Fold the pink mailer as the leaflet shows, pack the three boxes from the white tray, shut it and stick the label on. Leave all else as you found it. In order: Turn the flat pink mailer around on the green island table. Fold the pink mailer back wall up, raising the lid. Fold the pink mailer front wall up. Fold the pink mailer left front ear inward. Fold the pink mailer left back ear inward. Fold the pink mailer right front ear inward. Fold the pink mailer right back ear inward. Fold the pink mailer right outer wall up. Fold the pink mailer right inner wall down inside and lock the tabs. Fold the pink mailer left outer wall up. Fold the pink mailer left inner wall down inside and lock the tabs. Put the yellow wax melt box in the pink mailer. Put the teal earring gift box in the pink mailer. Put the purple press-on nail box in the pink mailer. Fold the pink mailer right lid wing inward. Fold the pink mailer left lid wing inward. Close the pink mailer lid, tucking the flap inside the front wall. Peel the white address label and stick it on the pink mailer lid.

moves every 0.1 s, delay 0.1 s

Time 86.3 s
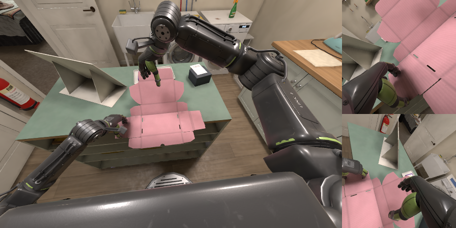C555 R480577356507599491433511574078t515501625i521593625m504594625r488595622l472595607e562550321 L437634319501600502497502400070t515495625i524411625m506411625r490460566l479461559e387604237 E494555

R490501553501510500500
R491504552501508500500
R493509549501505500500
R494511542
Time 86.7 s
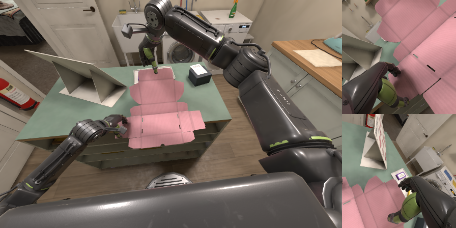C555 R476579377507599491441511580080t515499624i521595625m504595625r488595622l472595607e549548321 L437635319501600502497502400070t515495625i524411625m506411625r490460566l479461559e387604237 E494555

R496510531501501500500 Lm501489503
R498507519 Lt500501500
Lm501488503
R499501503
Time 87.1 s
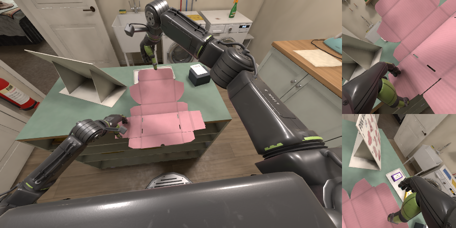C555 R476581383507599491441511580081t515499624i521595625m504595625r488595622l472595607e542548320 L437634319501600502497502400070t515495625i524411625m506411625r490460566l479461559e387604237 E494555

hold
R500501501
R500503501 Lt500502500
R500508501
R500516501 Lt500502499
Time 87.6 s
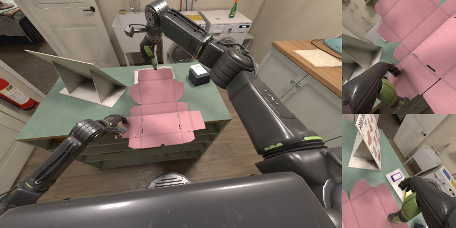C555 R476582383507599492441511580081t515499624i521595625m504595625r488595622l472595607e542549320 L437634319501600502497502400070t515496625i524411625m506411625r490460566l479461559e387604237 E494555

R500524500e505512501
R500526497e508513501 Lm501487503
R501522491e513513501
R502514484500499501500e520511501 Lt500501500
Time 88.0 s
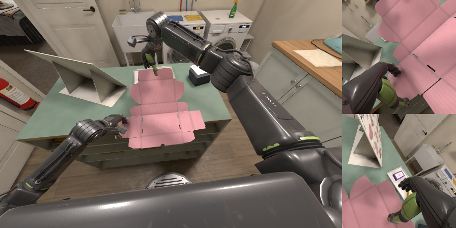C555 R476592382507599492441511580081t515499624i521595625m504595625r488595622l472595607e546554321 L437635319501600502497502400071t515496624i524411625m507411625r490460566l479461559e387605236 E494555

R503504477500497501500
R505494472501496501500
R506487470500496501500
R506484468500495500500 Lt500500501
